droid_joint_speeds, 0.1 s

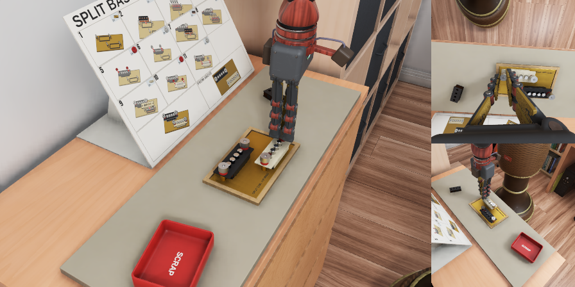R joints -13 24 37 86 0 33 18, 583 131 845, 0 0 -100, 8 100 0, 15. Torso joints 245. Camera 481 785 1335, 26 -73 -63, -94 -34 0

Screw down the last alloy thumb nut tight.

[-0.04, 0.00, 0.00, 0.00, -0.15, 0.00, 2.39, 0.95, 0.000]
